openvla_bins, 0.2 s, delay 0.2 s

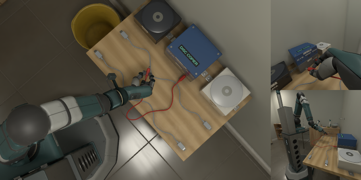R 43 -57 1263, 25 -65 71, 94 34 -3, 1, tips 16 36 124, 17 58 125, 7 45 63. Base. Camera 1373, 1 -10 -100

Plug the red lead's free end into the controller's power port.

128 128 128 128 128 128 0 128 128 128 128 128 128 128 128 128 160 127 115
